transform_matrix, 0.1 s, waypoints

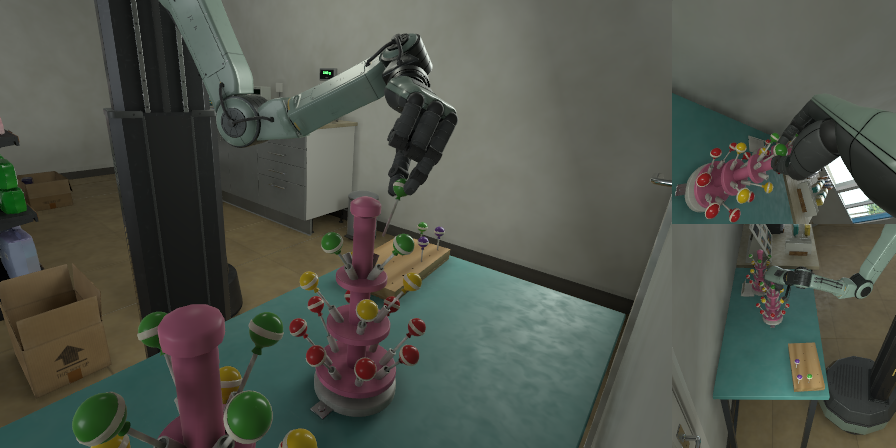R 628 151 293, 16 -50 -85, 90 -28 34, 11, tips 19 33 149, 21 73 150, 9 54 76, -13 51 67. Base. Camera 993 -219 418, -77 54 -35, 57 82 3
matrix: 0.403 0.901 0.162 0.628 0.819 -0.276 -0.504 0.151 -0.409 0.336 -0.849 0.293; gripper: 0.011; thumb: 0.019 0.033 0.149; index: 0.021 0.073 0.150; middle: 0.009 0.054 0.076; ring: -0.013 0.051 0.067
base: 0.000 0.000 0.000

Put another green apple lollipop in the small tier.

matrix: 0.396 0.904 0.161 0.628 0.825 -0.273 -0.496 0.151 -0.404 0.329 -0.854 0.293; gripper: 0.000; thumb: 0.021 0.044 0.147; index: 0.023 0.062 0.147
base: 0.000 0.000 0.001
